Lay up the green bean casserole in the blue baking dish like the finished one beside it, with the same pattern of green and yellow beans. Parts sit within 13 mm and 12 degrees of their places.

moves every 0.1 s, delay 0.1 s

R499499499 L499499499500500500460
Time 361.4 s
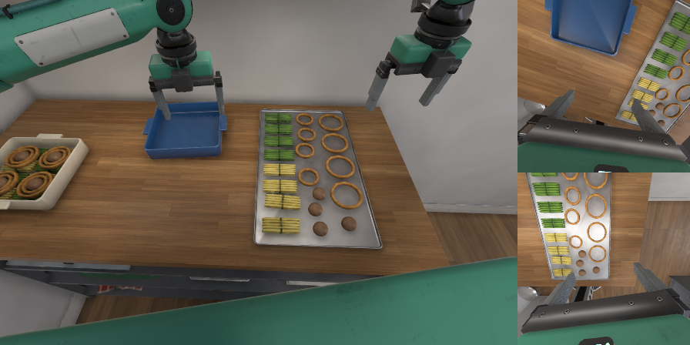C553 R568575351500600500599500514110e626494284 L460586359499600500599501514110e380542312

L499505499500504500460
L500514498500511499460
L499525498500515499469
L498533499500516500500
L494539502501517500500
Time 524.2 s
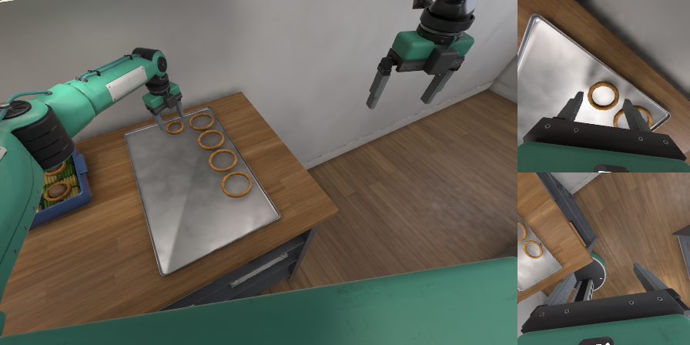C553 R568573351500600500599500514110e626494283 L420639412500600499559500581075e400569321

L499508498500500500497
hold
L500500498500500500497
hold
L499499498501500500497
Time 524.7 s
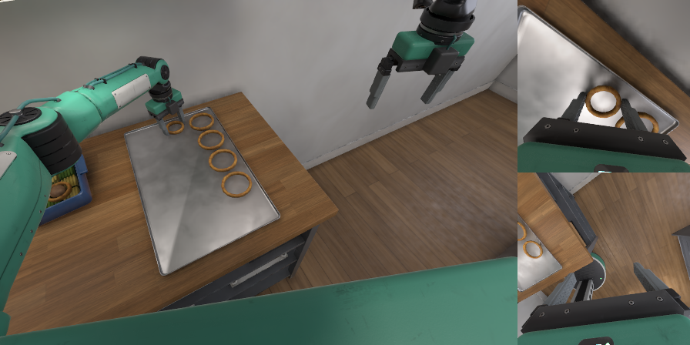C553 R568573351500600500599500514110e626494283 L420643411500600500559500581066e401571321

hold
L499499499500500500500
L500499499500500500497
hold
hold
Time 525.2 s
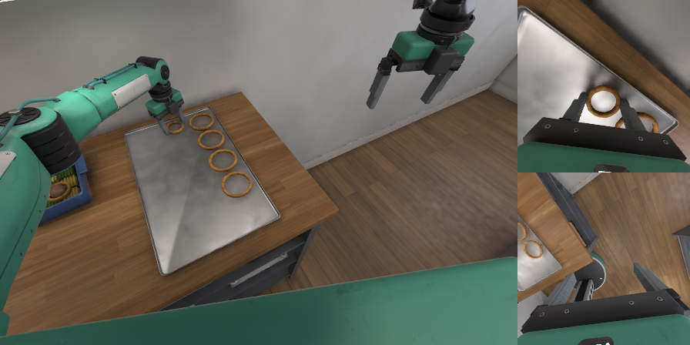C553 R568573351500600500599500514110e626494283 L420643412500600500559500581063e401571321

L499497498
L499489498
L499478498500500500500
L496467495
L491462489e482479497
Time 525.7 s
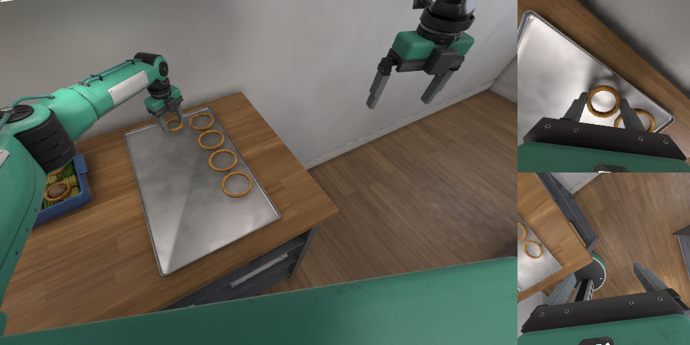C553 R568573351500600500599500514110e626494283 L420638411500600500559500581062e398567321

L479465479
L469472469
L462484462499500500500
L460492460
L459498459e456496466
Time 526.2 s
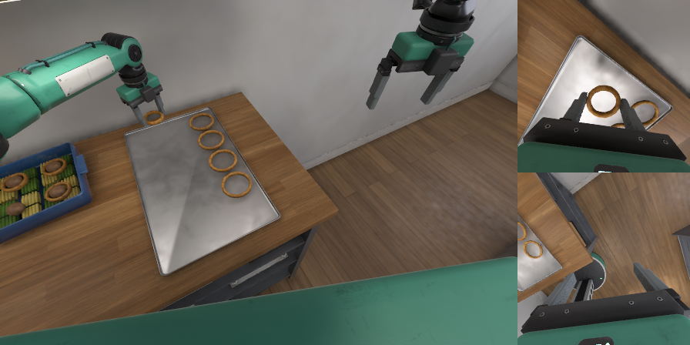C553 R568574351500600500599500514110e627494283 L408624400499600500559500581062e378560312

L459499459e459496464
L460499459e463499463
L460499459e466500461
L460500459e469498461
L460499460500500500500
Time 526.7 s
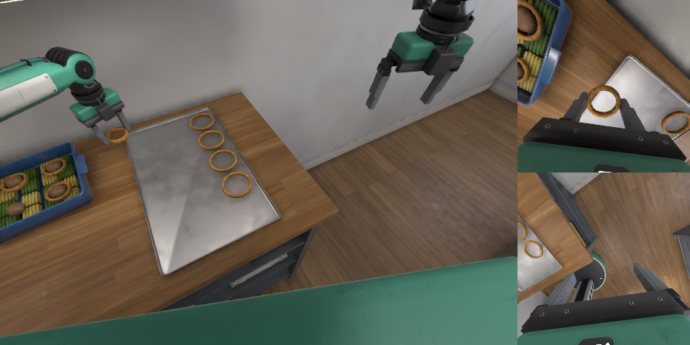C553 R568574351500600500599500514110e627494283 L387624378500600500559500581062e356559291

L461499460
L461498460
L461499459
L461499460
L461499460e485496459
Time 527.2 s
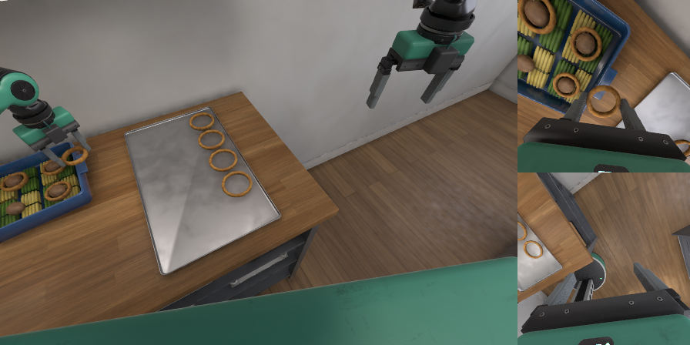C553 R568573351500600500599500514110e627494283 L365623357500600500559500581062e342558268

L460498460
L461498460
L462501460
L466503464
L471505470
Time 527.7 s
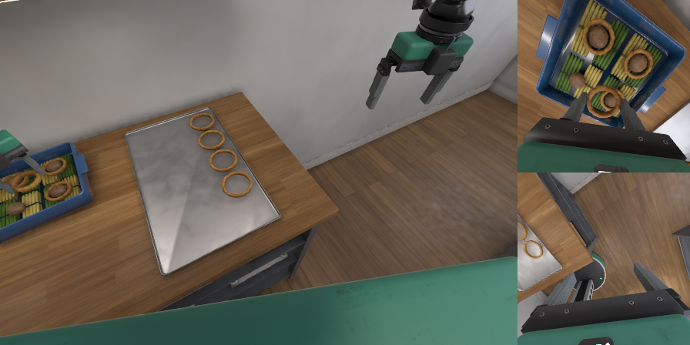C553 R568573351500600500599500514110e627494284 L344624336500600500559500581062e335557244

L480509479
L488511487
L494508494
L499504498
L501501499
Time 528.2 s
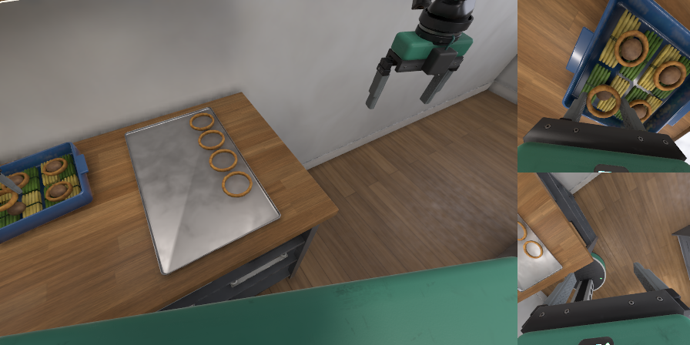C553 R568573352500600500599500514110e627494284 L334629327500600500559500581062e334557235

hold
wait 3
L502498500
L503498500
hold
hold
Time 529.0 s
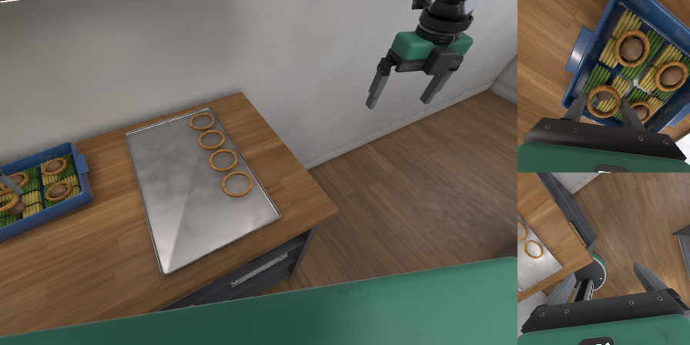C553 R568573352500600500599500514110e627494284 L335629327500600500559500581062e334558235

hold
L501507499
L501515498
L501517498
L501516499
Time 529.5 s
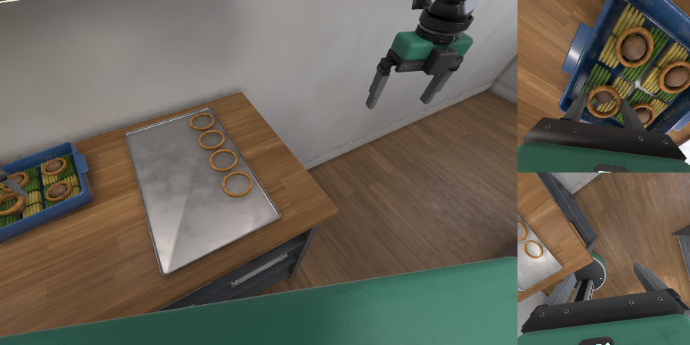C553 R568573352500600500599500514110e627494284 L335633326500600500559500581062e334558236

L501513499
L500508499500500500508
L500503499
hold
hold
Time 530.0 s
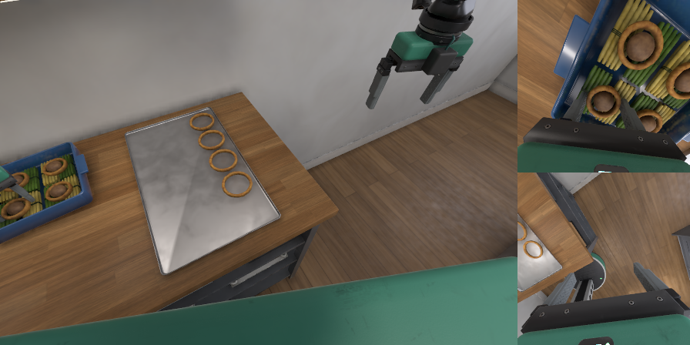C553 R568573352500600500599500514110e627494284 L335639326500600500559500581062e334559237

hold
hold
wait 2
L501489499
L502478499501500500500
L508470503
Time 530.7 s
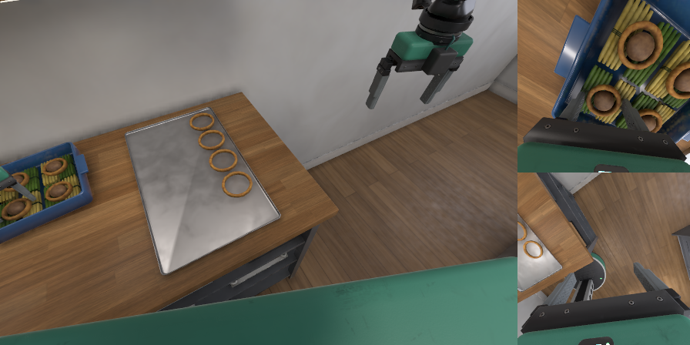C553 R568573352500600500599500514110e627494284 L335637326500600500559500581070e334559236

L516469508500500500530
L529475516500499500500e501495519
L541485522500497500500e502496526
L547492526500496500500e504497533
L547497526500496500500e506500535
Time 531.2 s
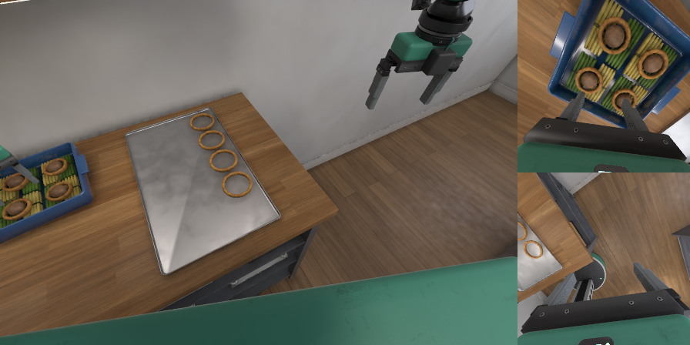C553 R568574352500600500599500514110e627494284 L349624334500600501557500583071e335557245

L547498526500497500500
L547499525500497500500
L547499526500497500500
L547500526500496500500
L547499526500496500500
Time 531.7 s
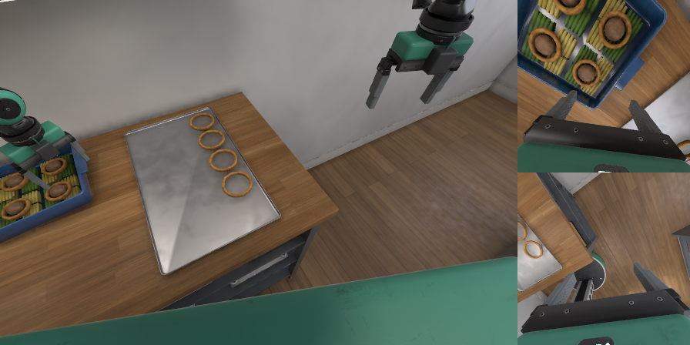C553 R568573352500600500599500514110e627494284 L371624347500600500552500586100e339557261

L546499526501497500500e518500540
L546499526501497500500e521499541
L547499525500496500500e523500540
L547499525500496500500e525502539
L546499526500497500500e529502540
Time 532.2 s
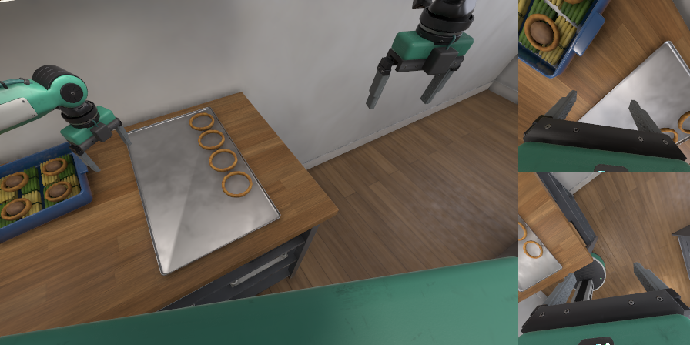C553 R568573351500600500599500514110e627494283 L398624363499600500545500589100e352558286

L546499526500497500500e530503537
L546499525501497499500e532502536
L546500525501496499500e535502536
L546499526501496500500
L546499526501497500500
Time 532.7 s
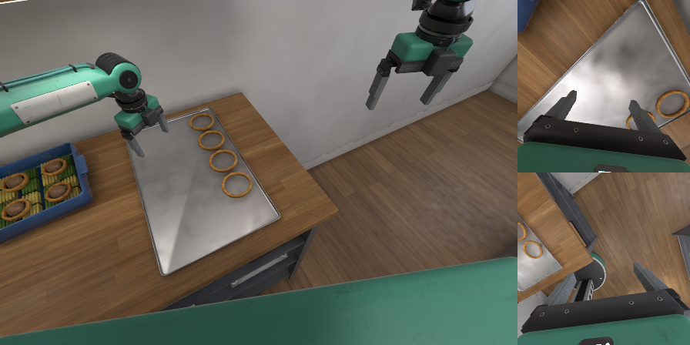C553 R568573351500600500599500514110e627494283 L420624376500600500539500592100e366558302

L546499525500497500500
L546501525500496500500
L545503525501496500500e547503527
L539508522501497500500e543504521
L531513517501497500500
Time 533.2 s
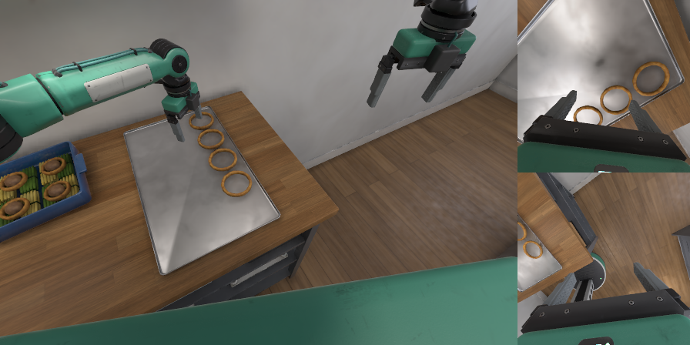C553 R568572351500600500599500514110e626493283 L447624391499600500533500595100e393559319

L519516510501497500500
L508517504501497500500
L502511501
L500505499500499499500
hold
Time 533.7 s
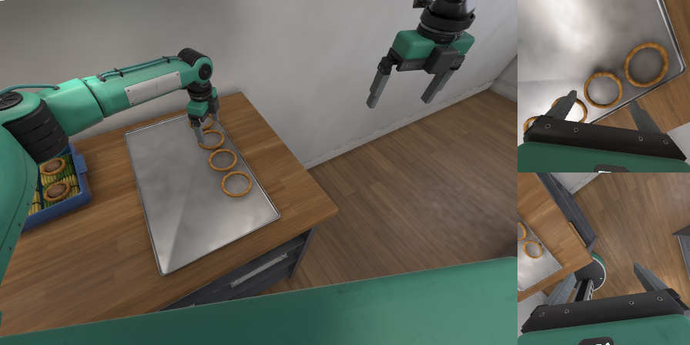C553 R568573351500600500599500514110e626493283 L455632396499600501528500596100e400564322

hold
L499499499
hold
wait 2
L498499498
hold
